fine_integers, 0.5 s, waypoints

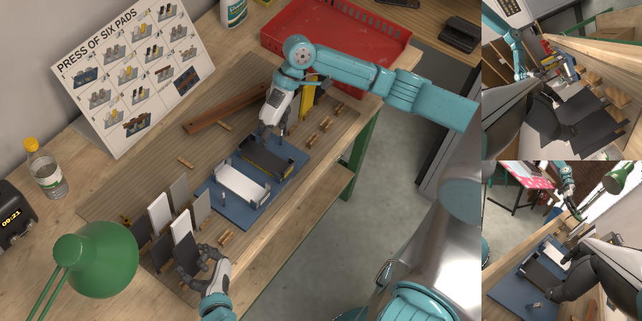R 547 -78 1027, 0 0 -100, 1 100 0, 39, tips 15 10 125, 15 83 125, 6 43 74. L 489 298 1026, 95 -2 -32, 2 100 0, 33, tips 15 -13 124, 16 -79 125, 7 -43 67. Base. Camera 114 597 2107, 35 -43 -83, -79 -62 0
54652,-7752,102726,-165,-31395,28,3859,1462,986,12462,1519,8341,12527,611,4349,7418,48876,29813,102558,182,19010,-145,3316,1529,-1327,12427,1550,-7948,12541,651,-4336,6722,0,0,0

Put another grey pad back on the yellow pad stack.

53421,-14128,103912,-14,-37308,153,3903,1459,997,12464,1522,8362,12528,614,4355,7369,48548,22360,104429,46,24677,-16,1818,1525,-1802,12361,1513,-7515,12478,649,-4337,6711,4,-23,1
